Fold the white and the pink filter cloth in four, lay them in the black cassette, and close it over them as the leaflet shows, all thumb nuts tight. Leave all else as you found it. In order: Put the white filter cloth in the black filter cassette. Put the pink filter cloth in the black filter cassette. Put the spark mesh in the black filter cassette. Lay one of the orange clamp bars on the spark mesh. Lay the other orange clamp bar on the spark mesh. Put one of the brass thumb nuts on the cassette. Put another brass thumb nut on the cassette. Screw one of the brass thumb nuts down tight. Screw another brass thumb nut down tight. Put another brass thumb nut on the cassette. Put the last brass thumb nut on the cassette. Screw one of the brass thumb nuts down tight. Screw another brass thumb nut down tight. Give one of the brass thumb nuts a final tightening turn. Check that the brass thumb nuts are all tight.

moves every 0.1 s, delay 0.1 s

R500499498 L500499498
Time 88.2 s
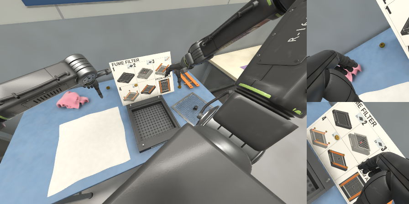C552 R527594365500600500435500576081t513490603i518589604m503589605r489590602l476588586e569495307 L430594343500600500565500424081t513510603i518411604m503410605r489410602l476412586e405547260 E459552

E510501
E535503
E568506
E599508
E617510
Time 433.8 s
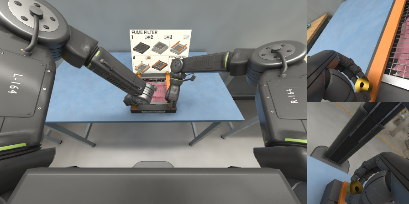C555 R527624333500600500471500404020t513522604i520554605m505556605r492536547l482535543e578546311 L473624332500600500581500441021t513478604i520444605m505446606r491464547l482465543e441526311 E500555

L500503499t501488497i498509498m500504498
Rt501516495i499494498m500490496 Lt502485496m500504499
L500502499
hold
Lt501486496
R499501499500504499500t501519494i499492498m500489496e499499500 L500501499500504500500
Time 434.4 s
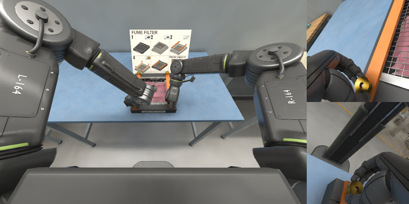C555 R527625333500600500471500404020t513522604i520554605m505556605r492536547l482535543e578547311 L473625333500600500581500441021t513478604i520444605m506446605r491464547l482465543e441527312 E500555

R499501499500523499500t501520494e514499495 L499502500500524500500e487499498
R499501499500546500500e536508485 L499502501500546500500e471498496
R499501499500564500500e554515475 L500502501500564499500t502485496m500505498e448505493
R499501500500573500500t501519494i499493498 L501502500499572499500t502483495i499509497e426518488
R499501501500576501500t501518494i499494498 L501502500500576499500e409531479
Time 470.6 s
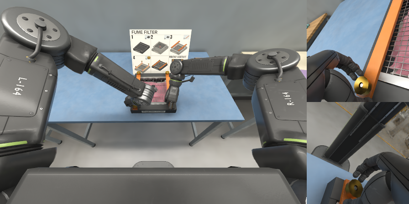C555 R527625333500600500470500405035t513516605i520563605m505563605r492534555l482533550e579550311 L474625332500600500581500441035t513485604i520437605m505437605r492466555l482468550e437532313 E500555

Rt501519495i499492498m500492497r500500498l500500498 L500501499t501482496i499508498m500508498r500500498l501499499
R500500499500502500500t500499500i500497500m500499500r500500501l501500500 L500500499500502500500t500502500i500504500m500503500r500500501l500500501
R500499498500505500500t501508498i500496499m500496499r500500499 L500500500500506500500t501492498i500506499m500504499r500500501l501500500
R500499498501524500500t502523492i499489498m499489497r500500498l500500499 L499499500500524500500t503477492i499513497m499509497r500500499l500500499
R500500499501546500500t505537481i498483494m499483492l500500498e533498485 L500500500500546500500t505463482i498519493m499515493l501500498e482487493
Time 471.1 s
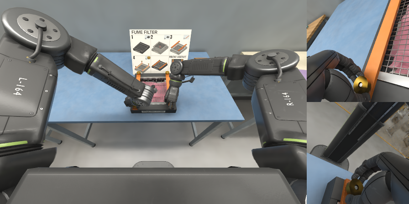C555 R527626333500600500466500406023t513522604i520557605m505558604r492534555l483533550e581551310 L474626332500600500578500437023t512479604i520443605m505444604r492466555l482467550e436531312 E500555

R500500499500563500500t505537481i498483494m499483493e547500476 L500499499500563500500t505462481i498519493m499515494r500500497e464489489
R500499499500572500500t505538480i497482493m499481492r500500498l501500498 L500499498500572500500t506461480i497520492m500516493l501500498e439504484
R499499499500575501500r500500498 L500499498500575499500t507463482m500515494r500500498e419522477
R499499499500574501500t504535482i497483494r500500498l501500498e540487471 L500500498500574499500t507468485i497518493m500514494r500500498l500500498e414532470
R499499500500561502500t503533484i498484495m502483493r500500498l500500498 L500499498501561499500t506473489i498515495m500511496r500500498l500500498e431529471
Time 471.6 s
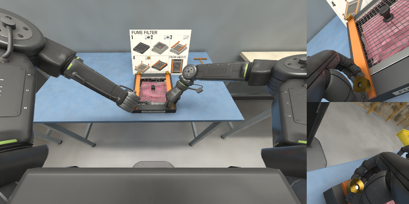C555 R527626333502600501411502454019t514524604i520556604m503557604r492534552l483533547e595549303 L473626333500600499514499401020t510476604i519444605m505445604r492466552l483467547e420531309 E500555

R500499500500545503500t501530486i498485495m502486494r500500498 L500499498502545499500t505478492i499513496m500509497r500500498e452522476
R500499500500532503500t499528488i498487496m502487495r500500498l500500498 L500499498502533499500t504482494i499511497m500507497r500500498l500500498e469516482
R500499499500526501500t498524491i499489497m500489497r500501498 L501499498501526499500t504485496i499510498m500506498r500500498l500499498e479510487
R499499499500524500500t497522492i499490497m500490497l500501499 L501500498500524499500t503487497i499509498m500505499r500499498e485506490
R500500500501524500500t497520493i499491498m500491497l500501499e478463507 L501500498500523499500t503485496i498510497m500506498e490502493
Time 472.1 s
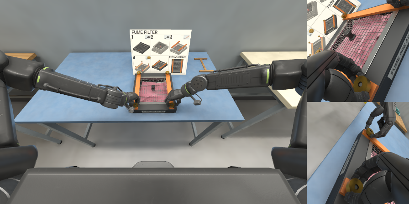C555 R527626333500600500401500517020t515524604i520556605m505557605r492534549l482533544e601541297 L473626333499600500452500412021t512477604i520443605m505444604r492466549l482467544e401539300 E500555

R501500499500523500500t498517494i499494498m500492497r500501499e484474504 L501500498499523500500t503484495i498511497m500507498l500499499e494499495
R500500499500522500500t499517495l500501499 L501500498499523500500t504483494m500507497r500499499
R500500499500521500500t499520493i498492498m500491496 L501500498499522500500t504480493i499514496m500510496e501493499
R500500500501522500500t501526490i498489497m500487495r499501499 L502500498499522499500t503478492i498516495m500511496l500499500
R501499500501523501500t502529488i498488497m500486495 L502500497500522499500t503475490i498517494m500512495r499499499e511484504
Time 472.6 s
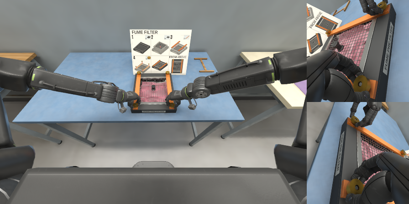C555 R527626333501600499411501546021t512523604i520555604m505557605r492535547l482535543e598534298 L474626333499600500427500432021t513476604i520442606m504444604r492465547l482466543e399538297 E500555

R501499501501523500500t504530487i498488496m500485494e520537490 L501500497500522499500m500511496e518479507
R501499501501523500500t504529488 L500500497499522500500i499516495e518481507
R501499501501523500500t504527489i498489497m499486495 L500500498499521501500
R501499501501523500500 L501500499500521500500t506477491e501507503
R501500500501523500500t503524491i498491497m499488495 L502500498500521500500t506478492i498516495
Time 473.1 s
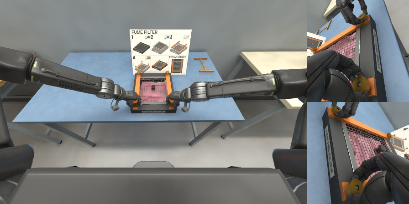C555 R526626333500600499431501572020t512523604i521555605m506557605r491536547l482535543e606549293 L473626333499600500409499459020t511476604i520442605m504444605r491464547l482465543e403532299 E500555

R501500500501522500500t502522492i498491497m499489496 L502500497500522499500t504480493i498515496m501510496
R501500500501522500500t502520493i498492497 L501500497499523499500t503480493i498514496m501508497e478547493
R501499500501522500500t502519494i498493498m500490497 L501500497499523499500t503482494i498512496m501507497
R501499500500523500500t501521493i498492498m500490496 L500500496499523500500t503484495i498511497m500506498
R501500500500534499500t501523492i498491497m500489496e483509516 L500500496499534500500t503485496m500506498e497519501
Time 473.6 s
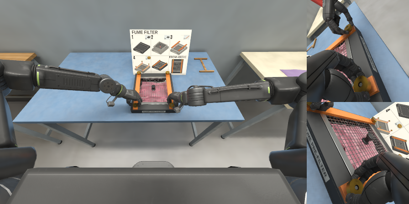C555 R527626333500600500453500588021t513523604i520556605m505557605r491536547l482535543e606553294 L474626333500600501401500485021t512477604i520443605m505444605r491464547l482465543e397544297 E500555

R501500499500550499500e467502527 L500500497499550500500t503483495e513532514
R500500499499564499500e444481540 L501500497498564500500t504481494i498514496m500509497
R499501499500571499500t501524491i498489497m500488496e418451546 L501500497498572499500e541524528
R501500500501575498500t501525490i498488497m500487495e402434541 L500500496498576499500t504480493m500510496e550511532
R502499500501576497500t502526489i498488496m500486494e399436528 L500500496498576499500e560495533
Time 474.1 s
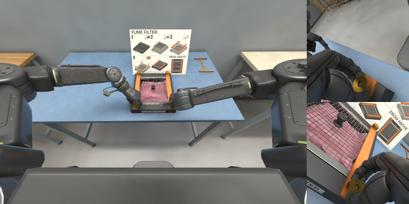C555 R526626333498600498517503599021t513524604i520556605m505558605r491536547l482535543e591550305 L473626333499600501412498548021t512476604i520442606m505444605r491464547l482465543e402554302 E500555

R503499499502561497500e422456515 L500500496498560500500e553488527
R502499499501539497500 L500499497498538500500t505478492e537489517
Rt503529488i498488496
R502499498500507499500 L499499497499507501500
hold
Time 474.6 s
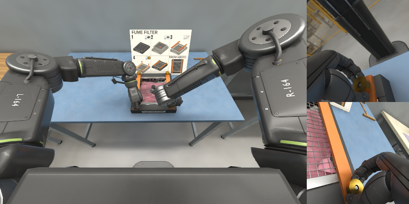C555 R526626333500600500578500563021t513523604i520555604m506557604r491536547l482535543e565534312 L474626333501600500466500594021t512477604i519443605m505444604r491464547l482465543e419552311 E500555

Rt502528489i498489497
Rt502527490i498490497m499488496
Rt501524491i498491497m499490496 Lt505481494i499512497m500508497
Rt500511497i499496499m499495499e498497499 Lt502491498i499505499m500504499
R501500498500499500500t499500500i500500499m500500499 L499500497500499501500t500501500i500499500m500499500
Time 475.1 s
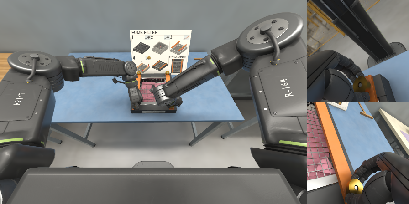C555 R526626333500600500579500561021t514522604i520555605m506556604r491536547l482535543e564533312 L474626333500600500468500595021t512477604i519443605m505444604r491464547l482465543e419551311 E500555

R501499498500498500500t500499500i500501500m500501500e496495499 L499500497500498500500
R501499498500497500500t500499500i500502500m501502500e497495499 L499499497500497500500t501501500i500498500m500498500
R500499499500483500500t500499500i500502500m500502500e503492497 L500499498499482500500t501501500i500498500m500498500
R500499499500464500500t499497500i500504500m500504500 L500499498499460500500t501503500i500496500m500497500
R500499499500447500500t499492499i500508500m500507500r500500503l500500502 L501499498500441500500t501508500i500494500m501492500r500500503l500502502
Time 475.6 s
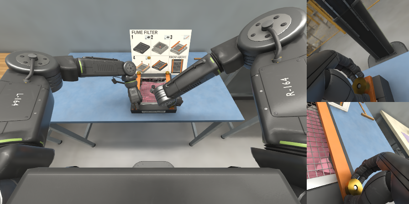C555 R527626333500600500576500565026t514519605i520558605m506559604r491536547l482535543e563531312 L474626333500600500463500593027t511480604i519441606m505442605r491464547l482465543e418551311 E500555

R500499498499437500500t499492500i500506501m500505501r500499503l500499503e552502487 L500498498500430500500t502508500m501494500r500501503l500501502
R500499497499433500500t499495500m499503501r500498506l501498505e572519482 L501497498500425499500r500502506l501502505
R500499497500432500500t499499500r500500504l500499503e584533475 L501497499500423499500t501501500i501499500r500500503l500501503e459485470
R502498498501442501500t500501500m499501500r500500503l500500503e574533473 L502497499499435498500t500499500r500500503l501502503
R503498499502456501500r500500502l500500501e554526476 L503496498499451497500r500500502l501501502
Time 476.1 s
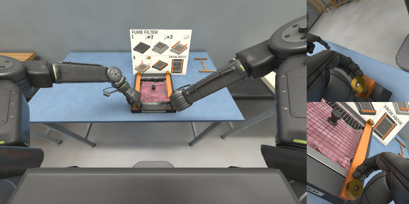C555 R526626333501600498507502600041t513511604i520565606m505565605r491534552l482533547e583533307 L473626333498600501405497531041t513488604i519435606m506435605r491466552l482467547e402548301 E500555

R502498499502469501500t500501500r500500502l500500501e537519481 L502497498500466497500l501500501
R501499500501477501500l501500501 L501498499500475498500r500500502l500500501e504479499
R500499500501480501500r500500501e519512488 L500499499500478499500
R500499500500481501500 L501499499500479500500r500500501l500500501e517468505
R501499499500482501500r500499501l500500501e514509491 L500499498500480500500e519470505
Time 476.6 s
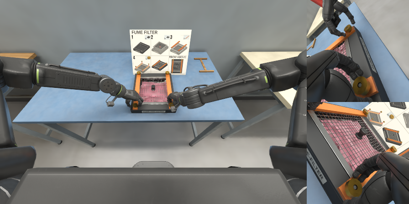C555 R527625333501600500461501592040t513513604i520565606m505566605r491535555l482533549e598540299 L474626333500600500402500479040t513487604i520435606m506435605r491466555l482468549e399539298 E500555

R501499499500480501500e513507491 L501499496499479500500r500501501l500499501e504490500
R501500499500475500500e512507491 L502499496499473500500e480524491
R499500499500469500500e508501493 L501499498500466500500e468549486
R499500499500465500500e500491498 L499498501502460500500
R499499499501466501500 L497497504503460499500
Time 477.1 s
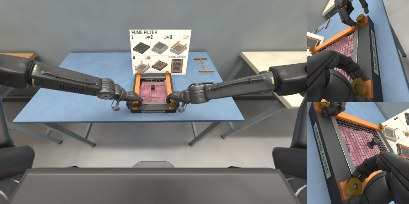C555 R527626333501600499432501573040t513513604i520565606m505566605r491534556l482533550e603542295 L474626331499600497416497445040t513487604i520435606m506435605r491467556l482467550e395543296 E500555

R499499499501470501500 L498497504503464499500
R501498500501475501500e473465511 L499498503502470499500
R501498502501478500500e482480508 L500499501502474499500
R500498502501480500500 L500499500501475500500
R499499501501479500500 L501499499501476500500
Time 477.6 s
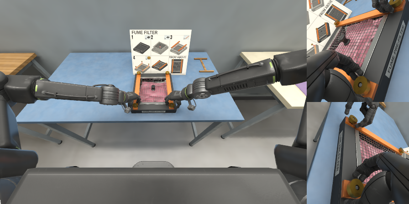C555 R527626333501600500409501542040t513513604i520565606m505566605r491534556l482533550e597533298 L474626333500600499449500414040t513487604i520435606m506435605r491467556l482467550e394553295 E500555

R500500499500474500500 L501499498500471500500e513508512
R501499498500461500500 L501500498500458500500e525506521
R501499498499448501500 L501500498500443500500e545494535
R500499498499438502500 L502500499500432501500e577456546
R499498498499433502500 L501499500501426501500e597433544
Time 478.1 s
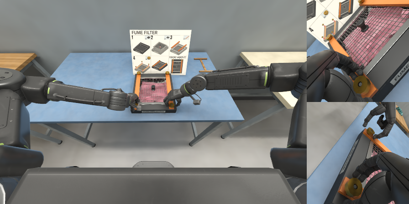C555 R527626334503600500400503504040t513513604i520565606m505566605r491534556l482533550e602547297 L474626332501600499491499400040t513487604i520435606m506435605r491467556l482467550e400555301 E500555

R499498498499431503500 L498498501501424503500e605431533
R499498498499437502500 L495497501502429504500e590447518
R498498498499456501500 L495497501502450503500i499498500e561469508
R498499499500475500500 L497497500501472502500e534483502
L498497499500488501500
